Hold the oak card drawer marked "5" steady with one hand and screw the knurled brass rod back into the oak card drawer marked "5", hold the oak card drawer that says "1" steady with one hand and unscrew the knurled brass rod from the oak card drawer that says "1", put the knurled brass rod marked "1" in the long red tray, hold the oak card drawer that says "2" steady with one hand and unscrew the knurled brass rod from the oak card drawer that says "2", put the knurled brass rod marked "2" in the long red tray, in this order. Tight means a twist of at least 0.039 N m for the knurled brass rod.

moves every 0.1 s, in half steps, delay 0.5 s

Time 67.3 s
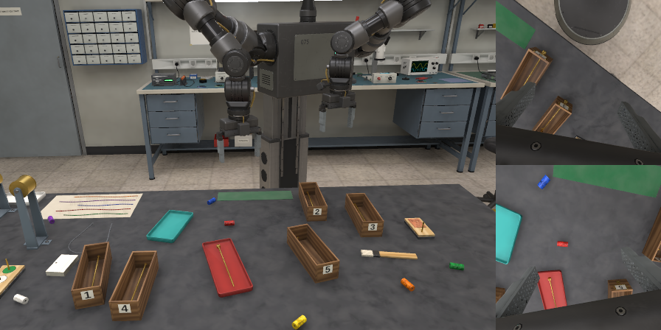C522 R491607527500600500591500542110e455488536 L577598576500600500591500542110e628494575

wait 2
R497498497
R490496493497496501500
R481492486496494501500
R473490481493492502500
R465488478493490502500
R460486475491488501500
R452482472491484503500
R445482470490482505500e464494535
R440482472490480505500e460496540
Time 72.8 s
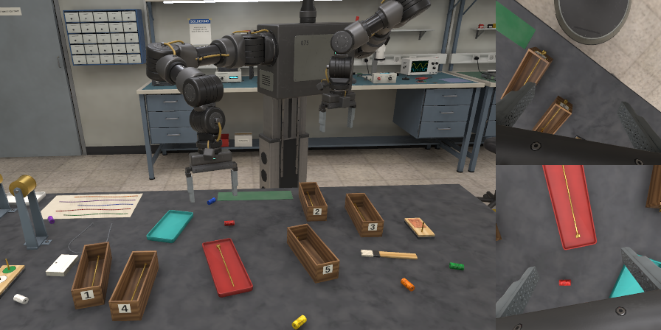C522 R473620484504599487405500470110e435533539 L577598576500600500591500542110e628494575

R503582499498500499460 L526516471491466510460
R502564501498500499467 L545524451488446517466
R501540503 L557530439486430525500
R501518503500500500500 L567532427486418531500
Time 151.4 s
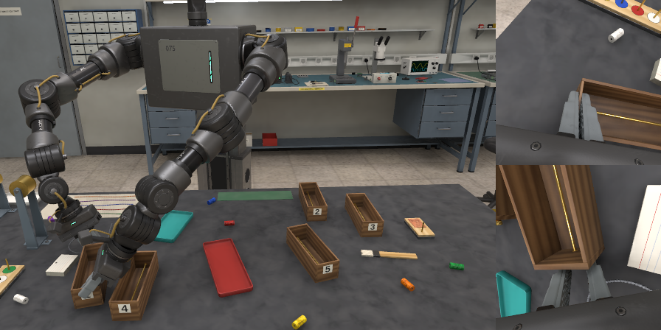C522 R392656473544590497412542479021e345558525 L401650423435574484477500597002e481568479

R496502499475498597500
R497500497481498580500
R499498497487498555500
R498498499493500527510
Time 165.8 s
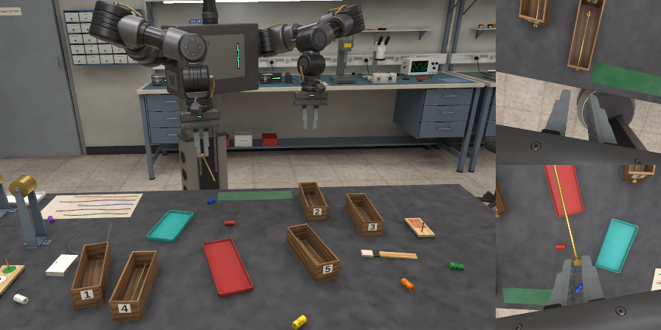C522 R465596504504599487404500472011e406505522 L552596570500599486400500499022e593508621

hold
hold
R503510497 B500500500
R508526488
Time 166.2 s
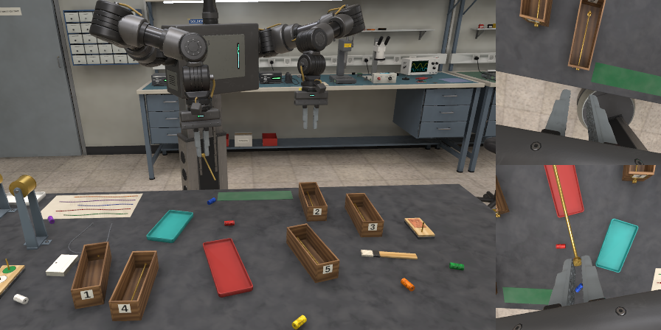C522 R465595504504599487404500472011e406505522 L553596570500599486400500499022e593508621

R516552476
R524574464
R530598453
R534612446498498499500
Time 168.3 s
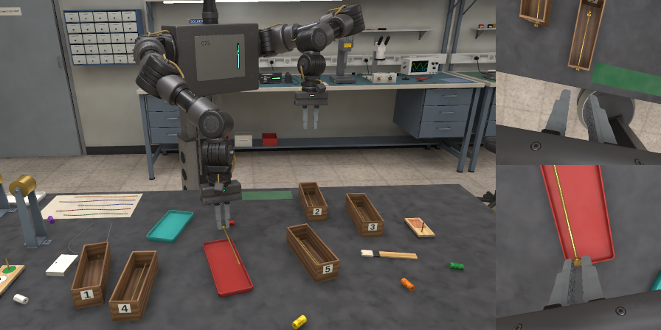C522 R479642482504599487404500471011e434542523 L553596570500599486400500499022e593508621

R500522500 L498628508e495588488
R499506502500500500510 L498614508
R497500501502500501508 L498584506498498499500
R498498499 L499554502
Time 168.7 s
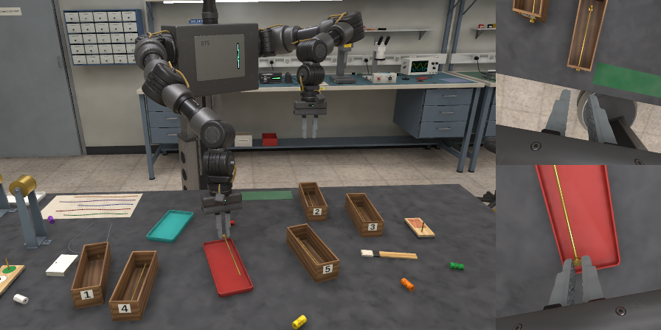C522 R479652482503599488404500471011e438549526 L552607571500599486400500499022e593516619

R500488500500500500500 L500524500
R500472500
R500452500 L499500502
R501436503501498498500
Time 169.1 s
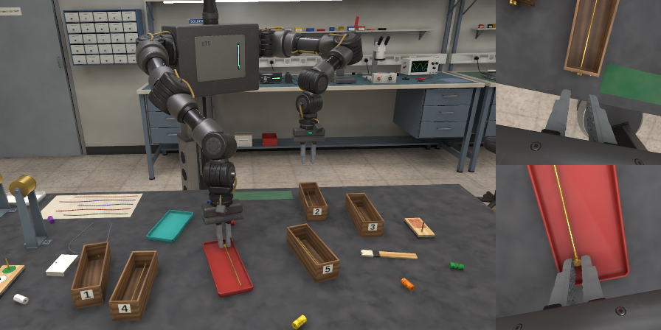C522 R479658482503599488404500472011e440554528 L552632572500599487400500498022e592533616

R514418509502490494500
R536412520501480490500
R573438540498458479500
R605476559496440467504
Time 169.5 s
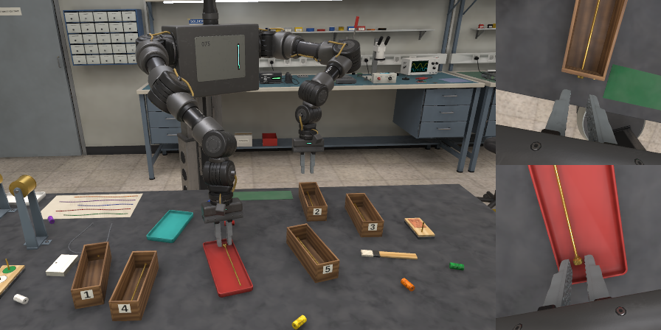C522 R479654482503599488404500471019e439550526 L552639572500599486400500497022e592539616

R624500571494428460500
R629506571488428458500
R631508571480430456500
R630508573475430454500
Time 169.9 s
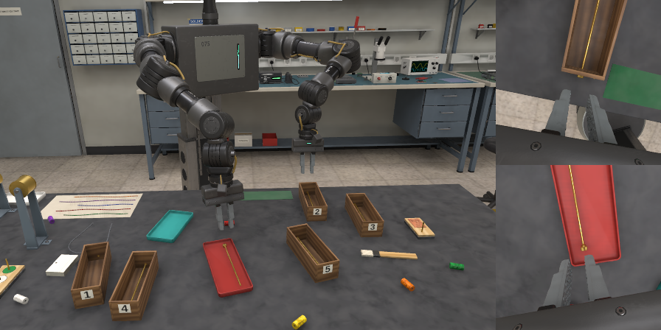C522 R483641483508599489406503465019e434541523 L552639572500599486400500497022e592539616

R629504575469434452500
R626504572465438453500
R615504566464446455500e536550524
R596504554466456462500
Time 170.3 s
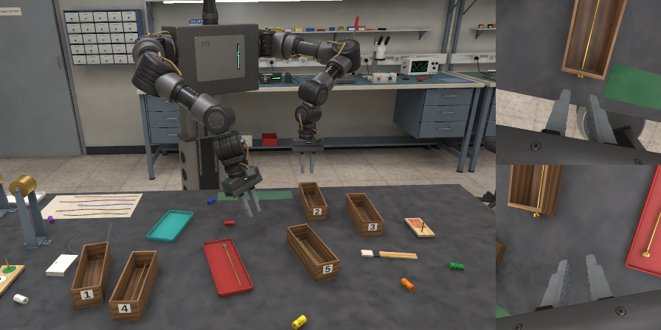C522 R504638495534594493433520429023e432541522 L552639572500599486400500497022e592539616

R568502538476470471500
R542502526483482480500
R521500513
R507500504
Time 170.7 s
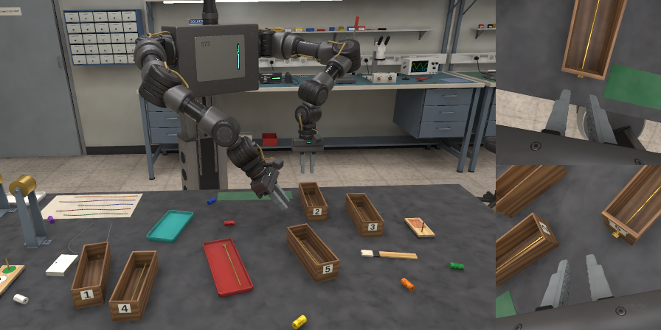C522 R530639510562578499477517404023e436549525 L552639572500599486400500497022e592539616

hold
hold
hold
R510510501 L498508499501500490500
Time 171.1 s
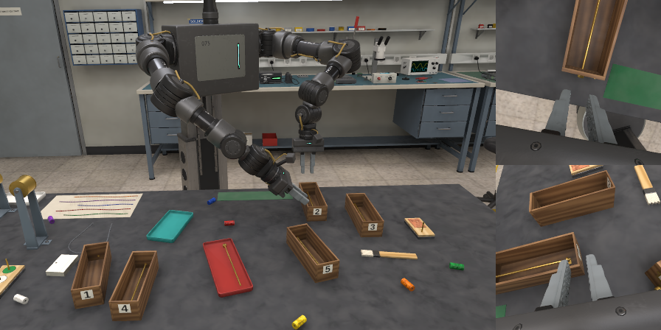C522 R544639518577564502502501400023e442556529 L552639572500599486400500497022e592539616

R523520501 L494520498502500475500
R541534503 L489538496503500451500
R551542499 L488552492503500432500
R546540502 L492558487501500431500
R534528500498500499477 L499558485500502441500e341566426
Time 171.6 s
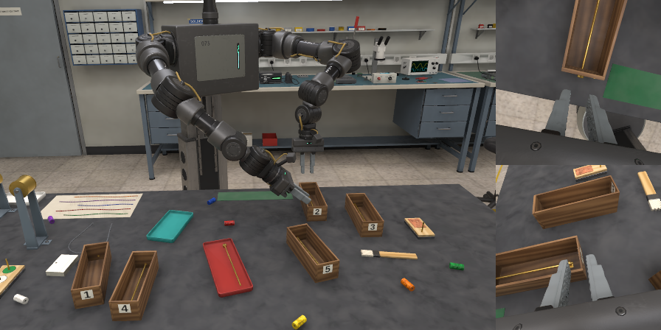C522 R545639518578563502502500400023e442557529 L552639572500599486400500497022e592539616

R518512502 L508546488499500464500e395544460
R508504502 L514532490499500483500e452528487
L514516494
L507508498
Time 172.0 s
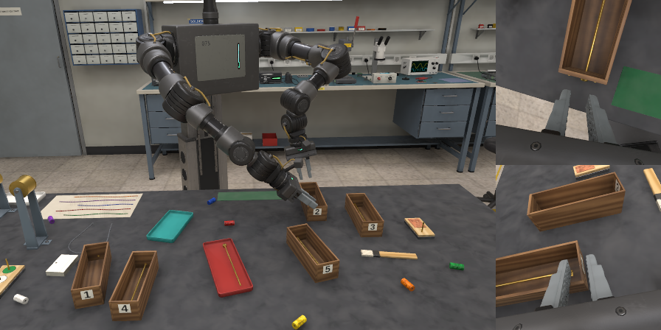C522 R552645519578563502503500400023e450564535 L551646572528595488404528498022e575543602

hold
hold
hold
hold
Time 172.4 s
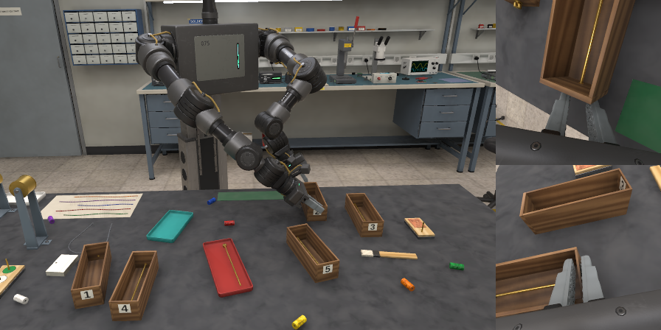C522 R557649519578563502503500400003e456568541 L552656569553584488415553498022e553554593

L500502500500500500478
hold
hold
L500500500
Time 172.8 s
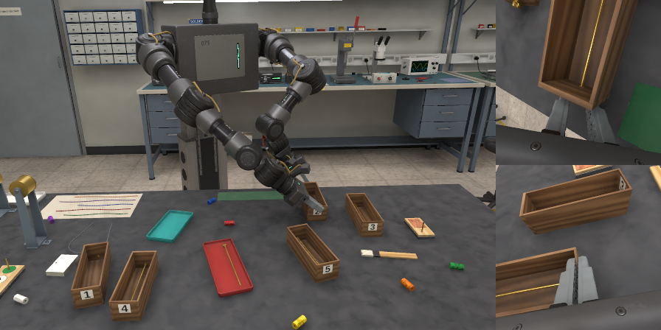C522 R557649519578563502503500400003e456568541 L552656569553584488415553498022e554554593

L500500500499500504500
L500502500499500510500
L499504502500500532500
L499504504500500559500e641482572
L499506504499498588500
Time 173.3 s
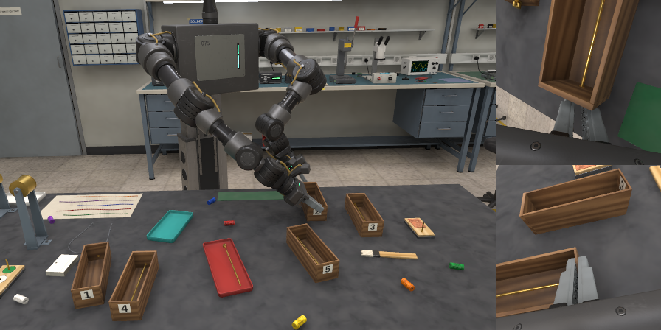C522 R557649519578563502503500400003e456568541 L553656569553584488415553498010e554554593

L499506504497498606500
L497504501496498612500
L498502499496500606500
L501500498497500577500
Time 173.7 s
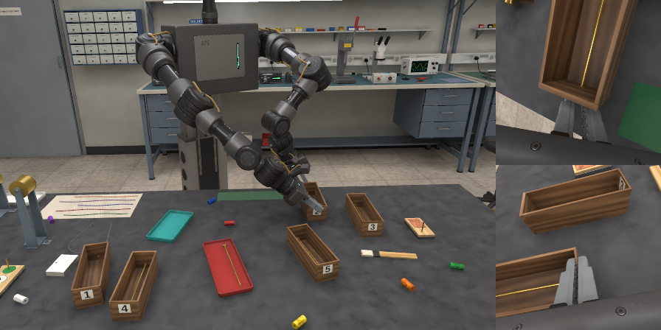C522 R556649519578563502502500400003e456568541 L552656569542590487409542498010e559552594

L501500498497500547510
hold
L498502499501500498500
L500502500502500467500
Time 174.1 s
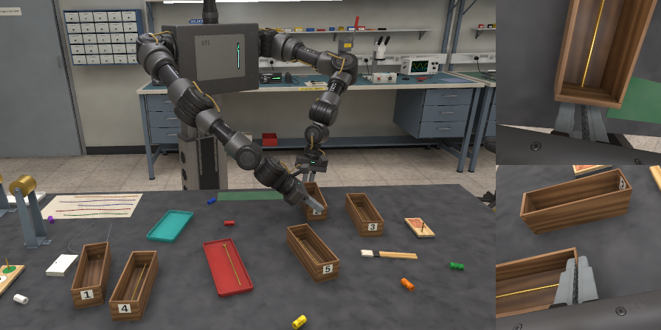C522 R557649519578563501502499400003e455568541 L551656569475596486403474497010e591552619

L500502500502500440500
L502502501503500413500
L504502501504500396500
L504500499504500388500e344488349
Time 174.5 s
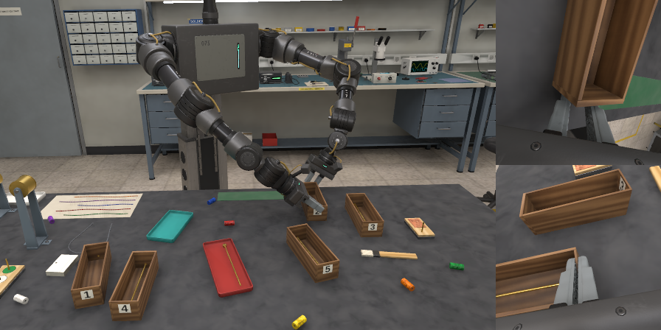C522 R557649519578562502503500400003e456568541 L552656569448584485415448498020e596558629

L503496497503500394500
L502492494498502420500
L501492496499502451479
hold
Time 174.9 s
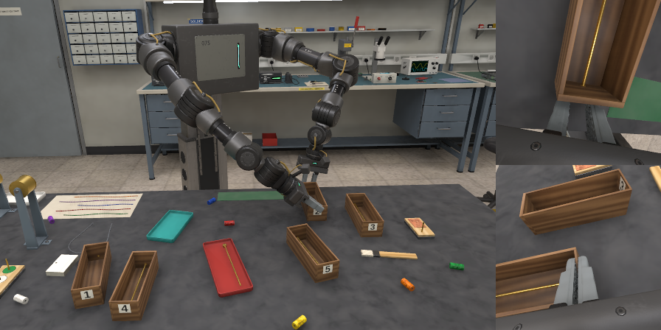C522 R557649519578563502503500400003e456568541 L552657570497599487400497497020e587552615

L504502501500500500500
L501504503499498529500
L499504502500498559500
L497506503499498588500
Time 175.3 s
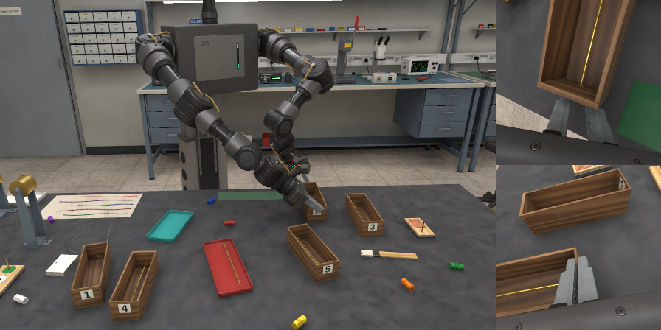C522 R556649519578563502502500400003e456568541 L552656569549586487413549498020e559555595

L497504503498500604500
L497504501496500610500
L498502499496500604500
L501500498497500577500
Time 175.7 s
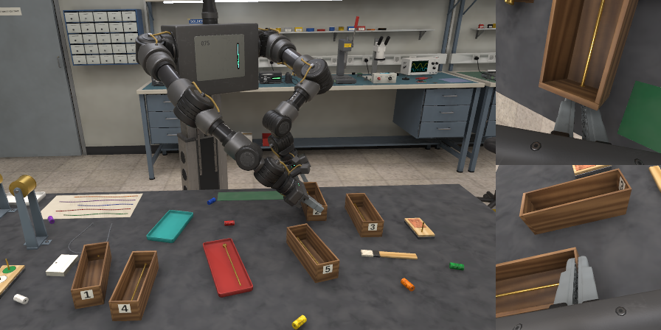C522 R556649519578563501502500400003e456568541 L552656569541590487409541497010e561554596

L501500496496500547511
L499500497498498518500
L499502497501498498500
L498502499502500469500e493474475
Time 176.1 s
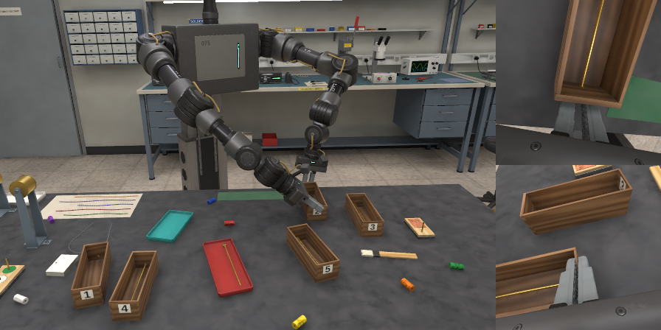C522 R557649519578562501502499400003e455568541 L551656569475596486403474497010e592553620

L499504502502500440500
L501502503505500413500
L502500501504500396500
L505498497504502390500
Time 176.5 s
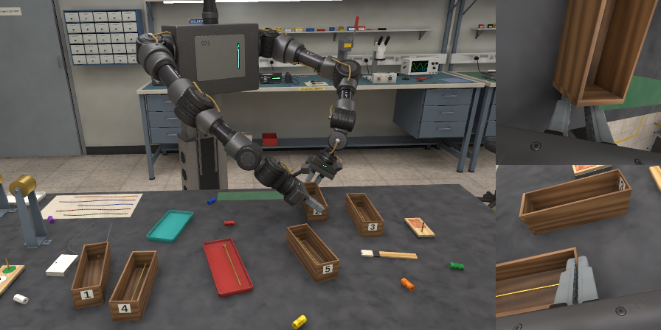C522 R557649519578562502502500400003e456568541 L552656569449585485415448498021e597559629

L506496496503502394500
L502494494501502418500
L499494496499500449479
hold
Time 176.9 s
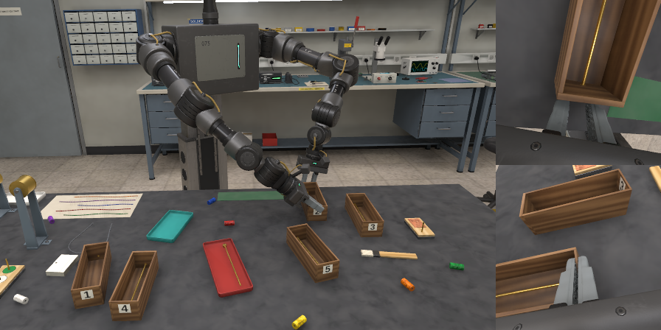C522 R557649519578563502502500400003e455568541 L552657570498599487400497497021e587552615

L503500503500500500500
L503502503499500529500
L499504502500500559500
L497506503499498588500e669470609
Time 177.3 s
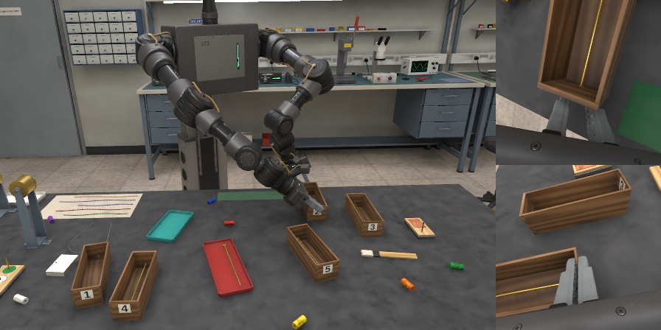C522 R556649519578563502502500400003e456568541 L552656569547587487412547498021e563555597

L495504503497498606500
L496504501496500612500
L498502499496500606500
L501500498497500577500
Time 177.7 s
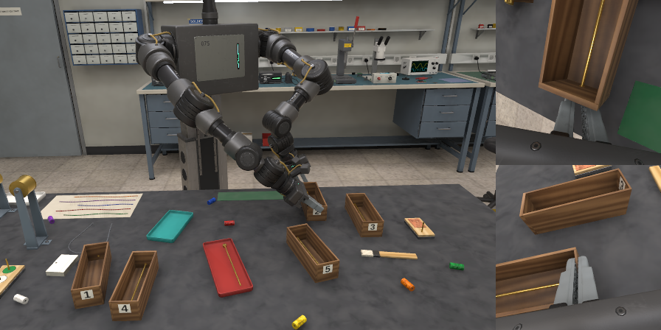C522 R556649519578562501502500400003e455568541 L552656569541590487409542498010e562555596

L501500498497500547510
L499500497498500518500
L499500497499500497500
L498502499502498469500
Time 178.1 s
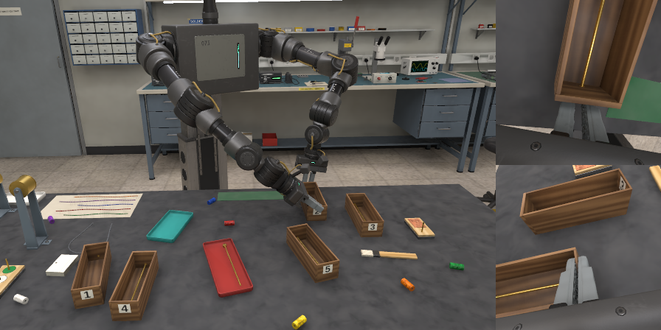C522 R557649519578562501502499400003e455568541 L551656569475596486403474497010e591553620

L500502500502498440500
L502502501505500413500e448456412
L504502501504502394500
L504500499504502388500
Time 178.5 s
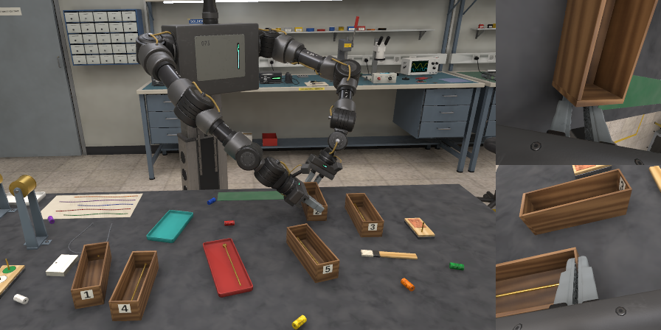C522 R557649519578563502502500400003e456568541 L552656569449584485415448498020e596559629

L503496497502502396500
L502492494500502420500
L501492496499500451479e380514441
hold
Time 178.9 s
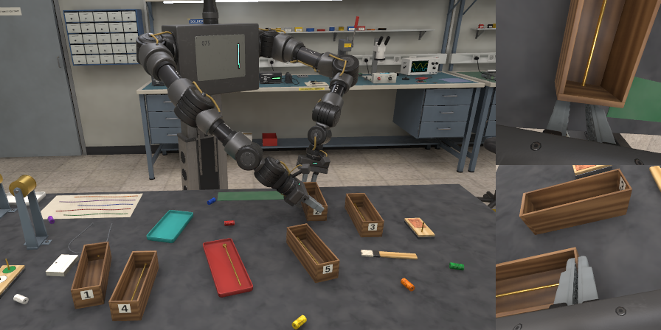C522 R557649519578563502503499400003e455568541 L552657570498599487400498497020e587552614

L504500501500500500500
L501504503501500530500
L499504504500498559500
L499506504499498588500
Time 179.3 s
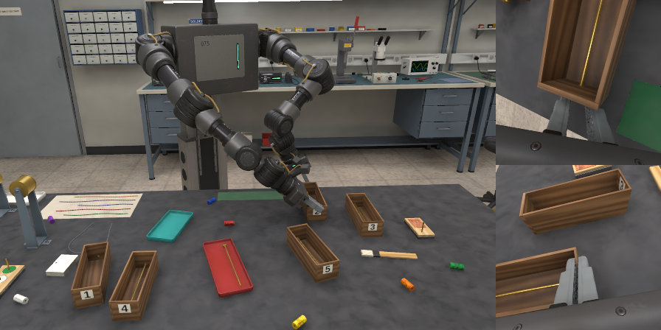C522 R556649519578563502502500400003e456568541 L552656569549586487413549498020e559555595

L497506503497500606500
L497504501496500610500
L498502499496500606500
L499500497497500577500
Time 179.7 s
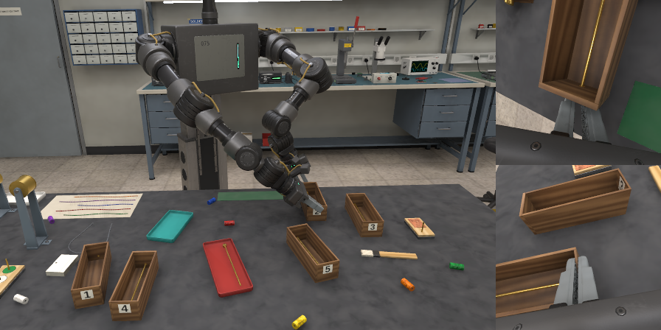C522 R556649519578563501502500400003e455568541 L552656569541590487409541498010e561553595

L501500496497500547500
hold
hold
hold
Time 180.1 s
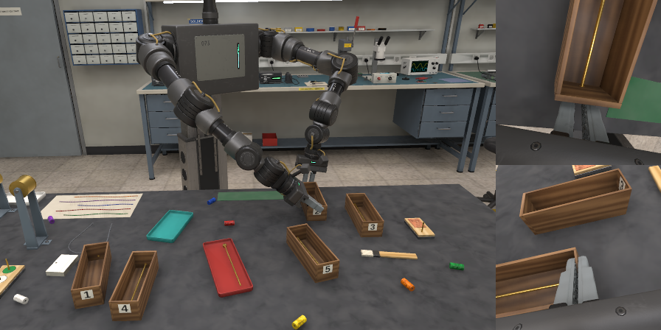C522 R557649519578562501502499400003e455568541 L551656569475596486403474497010e591552619

hold
L500502500501498498510
L500502500501498492500
L500502500502500469500
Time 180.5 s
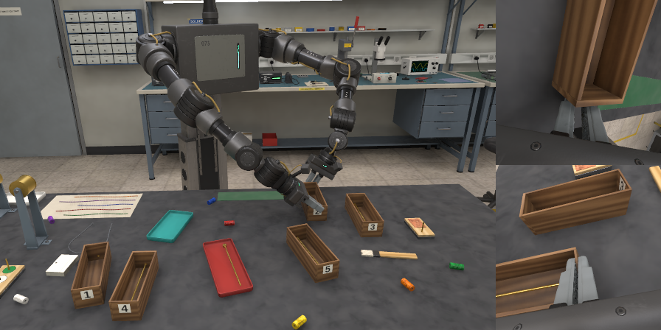C522 R557649519578562502502500400003e455568541 L552656569448584485415447498010e596558629

L499502502502500442500e480460452
L499502502503500413500
L502502501504500396500
L504498499504502388500
L504496495503502394500
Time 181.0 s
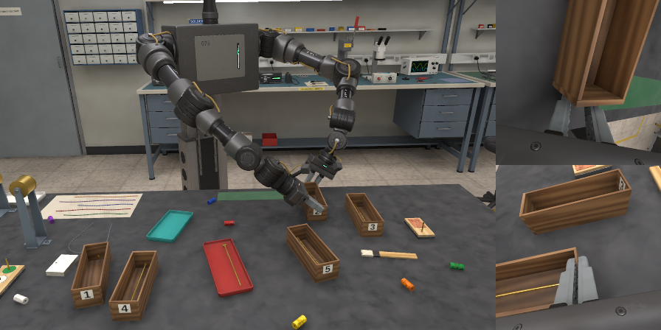C522 R557649519578562502502500400003e455568541 L552656569452586485413451497020e596557627

L502492494500502420500
L499494496499502449479
hold
L501502503500500500500
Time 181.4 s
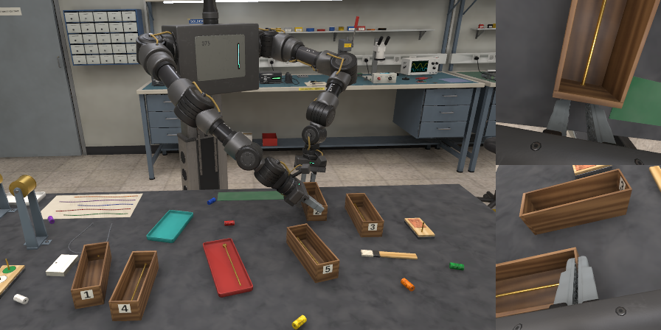C522 R557649519578563502502499400003e456568541 L552657570507599487400507497020e579551607

L501504503499498529500
L499504504500498559500e629464562
L499506504499498588500
L497504503497500606500
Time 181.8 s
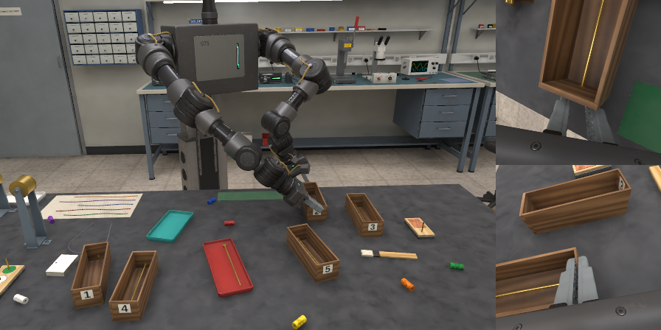C522 R556649519578563502503500400003e456568541 L552656569549586487413549498020e558555595

L496504501496500612500
L498502499496500606500
L501500498497500577500
L501500498498500546510
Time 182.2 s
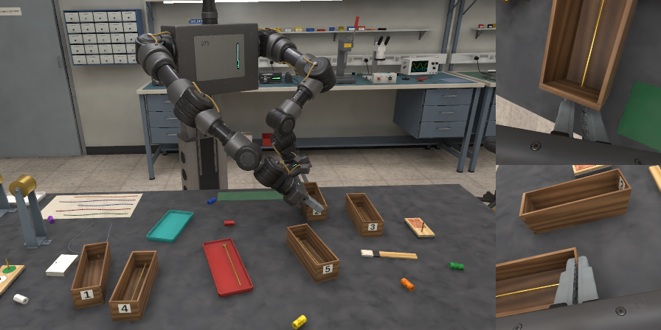C522 R556649519578562501502500400003e456568541 L552656569536593487407536497010e568552599

hold
L499502497501498498500
L498502499502498469500
L500502500502500440500e480456452
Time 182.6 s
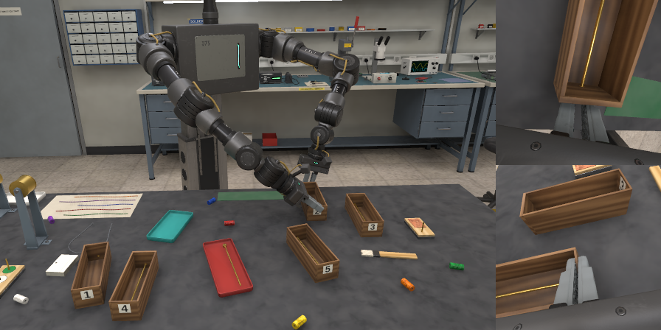C522 R557649519578562501502499400003e455568541 L551656569467593486406466498010e595554624

L502502501503502413500
L504500499504500396500
L504500499504500390500
L503496497502502396500
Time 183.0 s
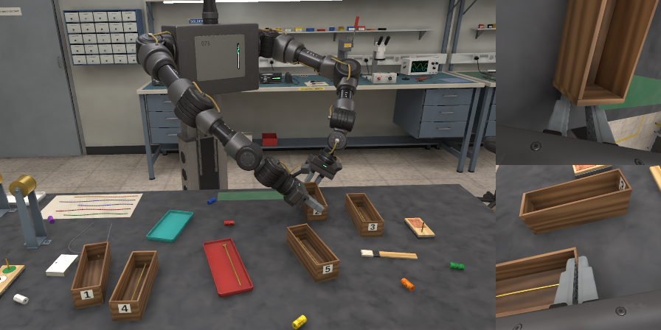C522 R557649519578563502503500400003e456568541 L552656569450585485414449498020e596558629

L502494494500502420500
L499494496499502451479
hold
L503500503500500500500
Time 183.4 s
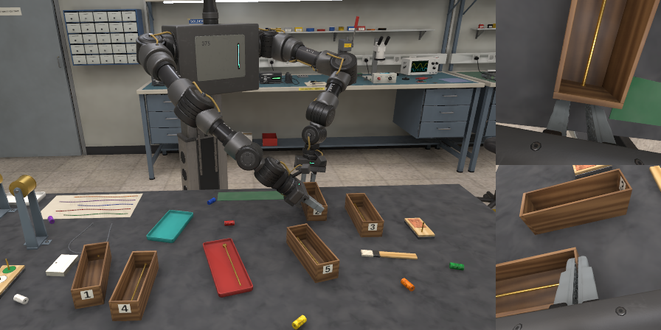C522 R557649519578563502503500400003e455568541 L552657570498599487400498497020e587551614

L503504503501498530500
L499504504500498559500
L497506503499498588500e670468607
L497504503497500606500
